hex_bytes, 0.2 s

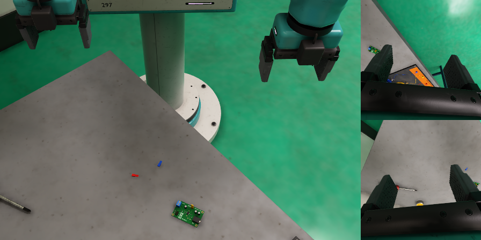R -228 468 531, 0 100 0, 100 0 3, 92. L 197 464 446, 0 100 0, 100 0 3, 89. Camera 685, 0 81 59, 100 0 0

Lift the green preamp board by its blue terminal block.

79884B82780180178C6A37E37F680183783A7AB7B1
